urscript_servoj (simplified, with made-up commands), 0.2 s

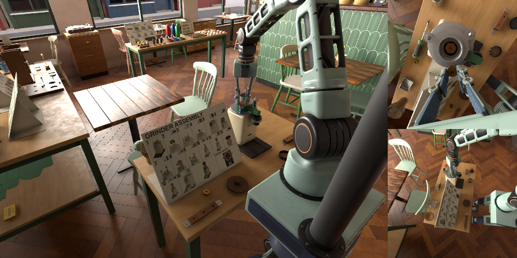R joints 31 28 8 97 -5 56 28, 485 -211 267, -1 0 -100, -75 -66 1, 23. Torso joints 423. Base. Camera -136 486 734, 68 -46 -57, -58 -82 -3
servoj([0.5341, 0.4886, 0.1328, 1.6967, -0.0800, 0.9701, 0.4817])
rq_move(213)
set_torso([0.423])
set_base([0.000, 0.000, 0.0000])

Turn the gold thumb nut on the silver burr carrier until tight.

servoj([0.4523, 0.4866, 0.0158, 1.6947, -0.0015, 0.9698, 0.9221])
rq_move(232)
